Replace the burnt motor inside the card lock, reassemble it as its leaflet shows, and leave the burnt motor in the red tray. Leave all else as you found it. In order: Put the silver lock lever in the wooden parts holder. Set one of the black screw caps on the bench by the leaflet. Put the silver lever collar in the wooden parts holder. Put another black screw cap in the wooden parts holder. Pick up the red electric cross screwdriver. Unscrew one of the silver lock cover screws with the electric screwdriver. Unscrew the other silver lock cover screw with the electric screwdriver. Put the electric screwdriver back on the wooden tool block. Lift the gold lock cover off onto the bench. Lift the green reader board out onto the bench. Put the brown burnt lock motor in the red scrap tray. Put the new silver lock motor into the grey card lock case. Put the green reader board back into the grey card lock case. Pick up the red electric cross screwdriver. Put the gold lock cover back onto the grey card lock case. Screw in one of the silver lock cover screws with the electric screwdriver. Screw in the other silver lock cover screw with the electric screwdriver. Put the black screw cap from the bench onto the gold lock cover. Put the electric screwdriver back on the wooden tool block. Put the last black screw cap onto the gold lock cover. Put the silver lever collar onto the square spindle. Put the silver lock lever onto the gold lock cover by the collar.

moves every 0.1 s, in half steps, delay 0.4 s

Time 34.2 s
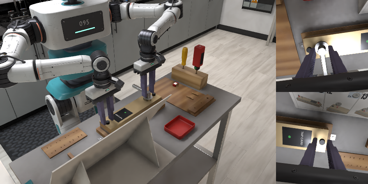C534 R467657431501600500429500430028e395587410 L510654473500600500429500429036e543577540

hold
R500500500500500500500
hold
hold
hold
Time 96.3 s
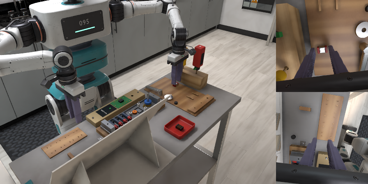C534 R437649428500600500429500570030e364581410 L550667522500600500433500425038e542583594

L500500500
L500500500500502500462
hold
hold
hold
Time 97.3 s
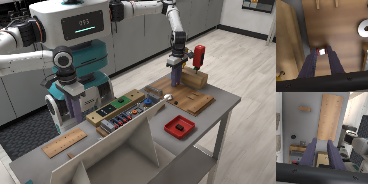C534 R437649428500600500429500570030e364581410 L549671522500600500432499427029e542584595

L497474499500498500500
L483470489502488499500
L467472476502478499500
Re499500498 L454478464500472500500e512486470
L446484458500466500500
L441486458500464500500
L441486458499464503500
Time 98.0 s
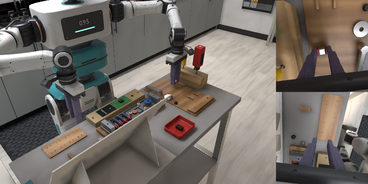C534 R437649428500600500429500570030e364581410 L546665520500600500439500421029e542583593

L441486458499464503500
L441488458500462500500e510492443
L441488456500462500500e510488441
L443486455498462501500
L443484457499464503500
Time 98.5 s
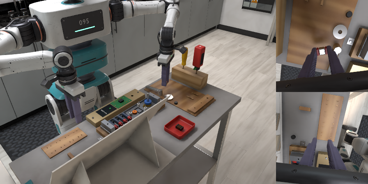C534 R437649428500600500429500570030e365582410 L530661508500600500468500405029e546581581

L443486457501464502500
L441488458500462500500
L443488455500462500500
L446486454498464501500
L451488454498464501500
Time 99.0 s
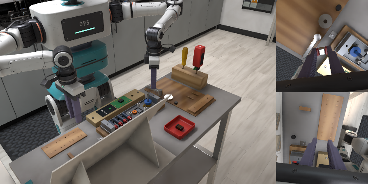C534 R437649428500600500429500570030e365582410 L515657497500600500503500400029e548578563

L459490449498464501500
L470492443500462500500
L483494438500462500500e479492439
L494496434498464501500e477492445
L500498432498466501500
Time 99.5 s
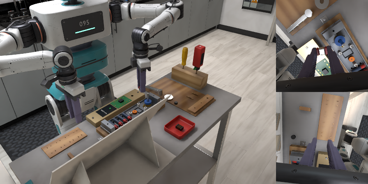C534 R437649428500600500429500570030e365582410 L501654484500600500537500407029e545577544

L503502435498468501500
L503512452498476501500
L502524471497486499500
L502528489497494499500
L501528497
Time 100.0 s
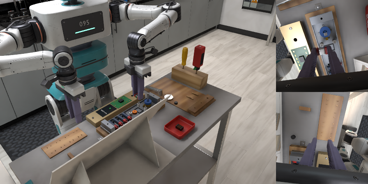C534 R437649428500600500429500570030e365582410 L499653466500600501566501425029e538576529

L500518500500500500500
hold
hold
hold
L503504501
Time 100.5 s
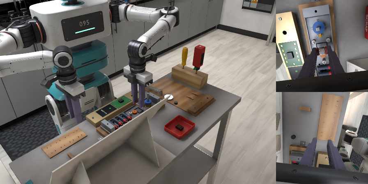C534 R437649428500600500429500570030e364582410 L499659462500600500571500429029e537580526

L503510501
L500520500
L500528500
L498526501
L500520500
L500514500
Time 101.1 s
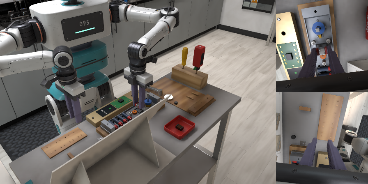C534 R437649428500600500429500570030e364582410 L499662462500600500571500429029e537581526

L500510500
L500508500
hold
L500504500
L500500500
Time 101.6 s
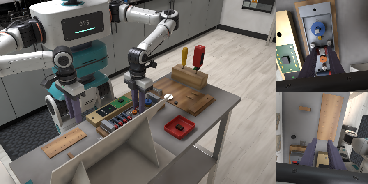C534 R437649428500600500429500570030e364582410 L499666463500600499571499429029e537583526

L500498500
hold
hold
L500498500500500500515
L500498500500500500510
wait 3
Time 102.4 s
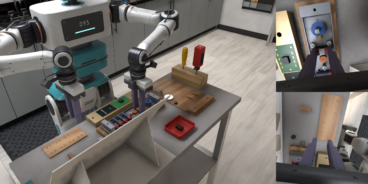C534 R437649428500600500429500570030e364582410 L499666463500600499571499429029e537583526

hold
L500494500
L500482500
L500462500
L501442502
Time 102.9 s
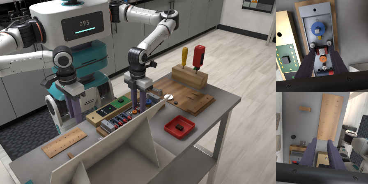C534 R437649428500600500429500570030e364582410 L499666462500600500571499429039e537583526

R504500505 L516434513
R509502514 L544442537
R525504531 L565452554503500501517
R541506551e559496493 L572458560
R551508566 L572460560
